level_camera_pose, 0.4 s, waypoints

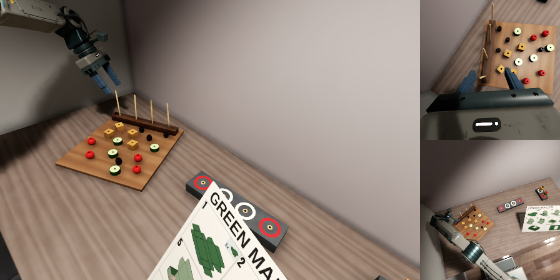R -314 381 771, 50 87 -5, -10 0 -99, 66. Base. Camera 547, 5 61 79, 100 -8 0
R422595443550587495490500401066 B500500500

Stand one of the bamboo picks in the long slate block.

R422601448549587495489500401046
